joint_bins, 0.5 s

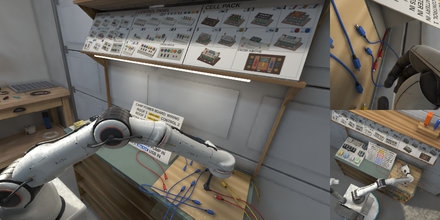R joints 49 50 68 -92 -76 31, 715 -440 78, 70 -23 -67, 33 94 2, 9, tips 24 45 154, 25 89 156, 9 62 106, -14 57 94, -30 55 84. Torso joints 489. Base. Camera 11 -547 662, 78 48 -40, 55 -83 6

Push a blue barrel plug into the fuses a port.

127 136 149 155 148 69 18 128 128 128 128 128 128 128 128 128 128 128 128 128 128 128 128 128 128 128
